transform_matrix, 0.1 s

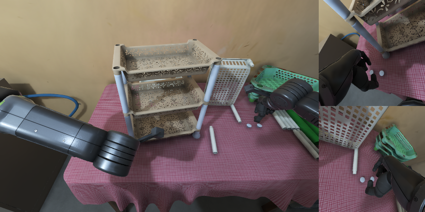R 599 -421 69, 0 0 -100, 87 -48 -1, 17, tips 17 24 107, 17 69 108, 6 43 74, -10 40 66, -22 39 59. L 412 121 68, 0 0 -100, -86 -51 0, 17, tips 17 -24 107, 17 -70 107, 6 -43 74, -9 -40 66, -22 -39 60. Base. Head 0 31. Camera 173 -1 511, 75 0 -67, 0 -100 0
right matrix: 0.485 0.875 -0.005 0.599 0.875 -0.485 0.002 -0.421 0.000 -0.005 -1.000 0.069; gripper: 0.017; thumb: 0.017 0.024 0.107; index: 0.017 0.069 0.108; middle: 0.006 0.043 0.074; ring: -0.010 0.040 0.066; little: -0.022 0.039 0.059
left matrix: 0.511 -0.859 -0.002 0.412 -0.859 -0.511 0.005 0.121 -0.005 -0.001 -1.000 0.068; gripper: 0.017; thumb: 0.017 -0.024 0.107; index: 0.017 -0.070 0.107; middle: 0.006 -0.043 0.074; ring: -0.009 -0.040 0.066; little: -0.022 -0.039 0.060
base: 0.000 0.000 0.000
head: 0.001 0.549

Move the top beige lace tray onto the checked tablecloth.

right matrix: 0.484 0.875 -0.007 0.599 0.875 -0.484 0.003 -0.420 -0.001 -0.007 -1.000 0.073; index: 0.017 0.069 0.107; little: -0.021 0.039 0.059
left matrix: 0.511 -0.860 -0.003 0.412 -0.860 -0.511 0.005 0.121 -0.006 0.000 -1.000 0.073; little: -0.021 -0.039 0.060
